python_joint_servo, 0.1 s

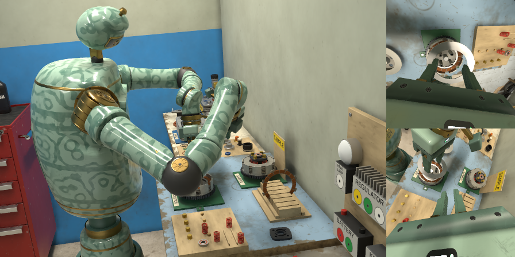R joints 61 48 -41 117 130 -106 -36, 421 -139 1086, 0 59 -80, 76 52 39, 16. L joints 89 15 -92 116 107 -92 114, 340 -40 983, 0 -22 -98, -25 -95 21, 57. Torso joints 354. Base. Camera 186 -1340 1519, 11 94 -31, 99 -14 -7
right.servo_j([1.058, 0.830, -0.708, 2.048, 2.266, -1.845, -0.630])
right.gripper.move(0.016)
left.servo_j([1.558, 0.260, -1.614, 2.019, 1.863, -1.601, 1.992])
left.gripper.move(0.057)
torso.move(0.354)
base.move(0.000, 0.000, 0.000)

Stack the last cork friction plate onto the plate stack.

right.servo_j([1.231, 0.792, -0.891, 1.917, 2.255, -1.888, -0.211])
left.servo_j([1.615, 0.136, -1.730, 1.927, 1.936, -1.659, 2.246])
left.gripper.move(0.060)
torso.move(0.353)
